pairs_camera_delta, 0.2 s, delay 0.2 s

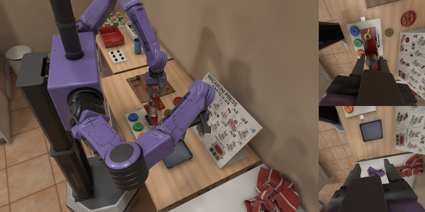R 122 101 887, -5 67 74, 90 -29 33, 70. L -21 -63 1136, -5 68 74, 99 -5 11, 40. Base. Camera 1825, 5 -67 -74

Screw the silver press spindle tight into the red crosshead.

R: position x=+0 y=+0 z=+1 | L: position x=+0 y=+0 z=+1 rotation rx=-2.5 ry=+32.3 rz=+34.9 grip=-19 | base forward=+0 left=+0 turn_left=+0.0
